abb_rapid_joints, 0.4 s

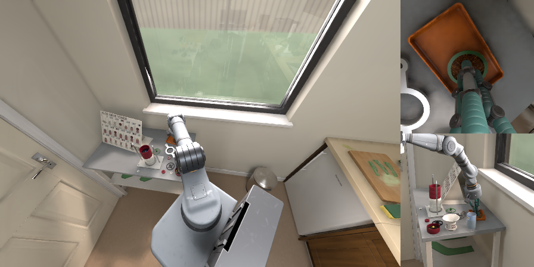R joints 36 -2 94 48 -4 25 -71, 629 -393 32, 23 -14 -96, 44 -87 24, 11. Torso joints 939. Base. Camera -13 106 991, 40 -53 -75, -80 -60 0
MoveAbsJ [36.2,-1.7,94.4,48.0,-4.3,25.1,-70.6], vmax, fine, tool0;
g_MoveTo 10.6;
Set_torso [938.9];
Set_base [0.0,0.0,0.0];

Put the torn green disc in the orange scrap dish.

MoveAbsJ [36.8,-2.1,94.7,47.8,-2.9,24.8,-71.8], vmax, fine, tool0;
g_MoveTo 20.8;
